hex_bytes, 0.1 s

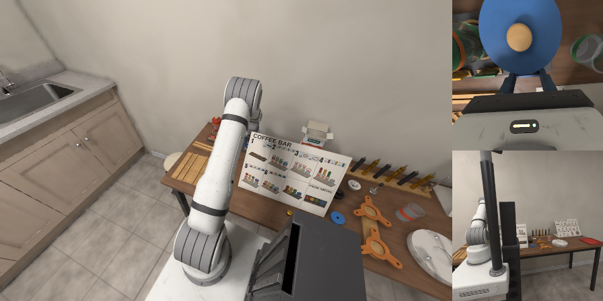R 147 699 696, 2 100 5, 92 0 -40, 49. Base. Head -66 47. Camera 757, 0 73 68, 100 0 0

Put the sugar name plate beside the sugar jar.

7FC7FF80D7F380580FA5C800800800800800
